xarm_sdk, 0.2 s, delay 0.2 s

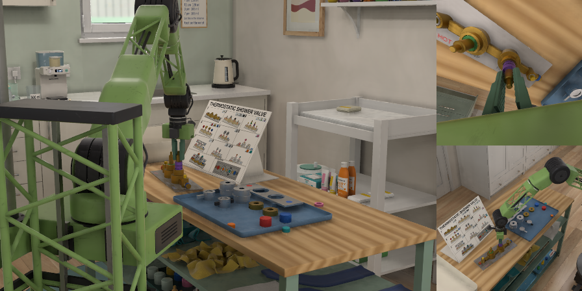R 983 225 89, 0 0 -100, -2 -100 0, 17. Base. Camera -1179 -705 628, 92 33 -20, 34 -94 0
arm.set_servo_cartesian([983.1, 225.1, 88.6, 179.8, -0.1, -1.4])
arm.set_gripper_position(136)
base.move(0.0, 0.0, 0.0)

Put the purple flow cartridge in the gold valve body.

arm.set_servo_cartesian([983.2, 225.0, 84.6, 179.8, -0.1, 4.4])
arm.set_gripper_position(72)
base.move(0.0, -0.1, 0.0)
